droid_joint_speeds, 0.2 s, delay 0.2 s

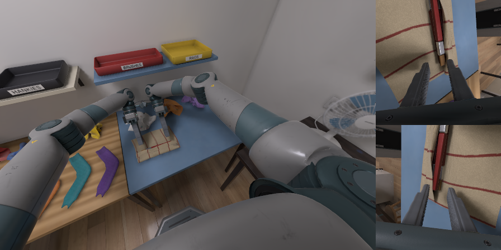R joints 82 7 -112 48 125 -101 -53, 586 -86 49, -66 -1 -75, 75 0 -66, 35. L joints 74 6 -91 45 107 -109 -48, 589 64 50, -66 0 -75, -75 0 66, 34. Torso joints 708. Base. Head -23 49. Camera 130 -30 650, 60 -25 -76, -38 -92 0

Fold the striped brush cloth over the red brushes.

[0.19, 0.20, 0.02, 0.54, -0.18, 0.33, 0.29, 0.65, 0.12, 0.21, 0.03, 0.57, -0.13, 0.26, 0.30, 0.65, -0.001, 0.000, 0.000, 0.00, 0.00, 0.00]
